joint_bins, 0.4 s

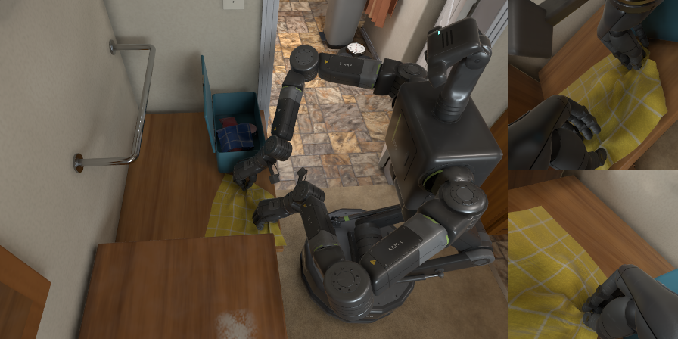R joints 96 22 -116 96 42 -59 93, 552 -50 15, 1 -2 -100, 100 7 1, 0, tips 14 38 125, 22 49 125, 3 49 125, -13 47 122, -28 49 110. L joints 87 37 -104 117 33 -71 89, 469 88 28, 0 0 -100, -99 12 0, 21, tips 15 -29 124, 21 -65 125, 4 -64 125, -13 -65 121, -28 -67 109. Torso joints 197. Base. Camera 544 628 1021, -2 -60 -80, -100 -1 3

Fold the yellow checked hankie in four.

129 133 129 138 116 127 134 0 128 128 128 128 128 128 128 128 128 128 128 128 128 128 128 138 132 137 137 143 120 122 112 128 135 128 128 121 128 128 121 128 128 121 128 128 121 128 128 128 128 128
